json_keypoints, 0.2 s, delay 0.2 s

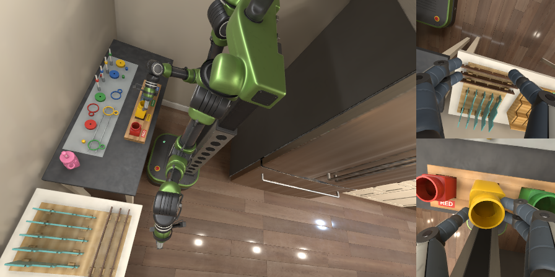R 341 1 991, 15 12 -98, 24 -97 -8, 42, tips 0 -30 145, 12 30 147, -12 29 147. L 117 632 1122, 0 0 -100, -22 97 0, 70, tips 0 44 146, 12 -43 147, -12 -43 147. Base. Camera 213 655 2012, -24 -46 -85, -94 -13 33
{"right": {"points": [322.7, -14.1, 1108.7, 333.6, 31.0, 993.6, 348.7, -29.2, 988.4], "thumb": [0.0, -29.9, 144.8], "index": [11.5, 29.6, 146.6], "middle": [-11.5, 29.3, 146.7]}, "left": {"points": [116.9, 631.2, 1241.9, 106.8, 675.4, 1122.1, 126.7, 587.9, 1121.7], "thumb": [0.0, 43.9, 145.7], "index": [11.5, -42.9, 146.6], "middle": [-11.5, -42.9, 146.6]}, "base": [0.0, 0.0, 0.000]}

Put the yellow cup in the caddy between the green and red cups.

{"right": {"points": [321.2, -15.2, 1094.0, 333.4, 22.8, 978.3, 345.3, -23.3, 974.3], "thumb": [0.0, -21.3, 142.8], "index": [11.5, 21.6, 144.7], "middle": [-11.5, 22.3, 145.6]}, "left": {"points": [116.9, 631.3, 1241.8, 106.7, 675.6, 1122.0, 126.8, 587.8, 1121.6], "thumb": [0.0, 44.1, 145.9], "index": [11.5, -43.3, 146.6], "middle": [-11.5, -43.3, 146.6]}, "base": [-0.1, 0.1, 0.000]}
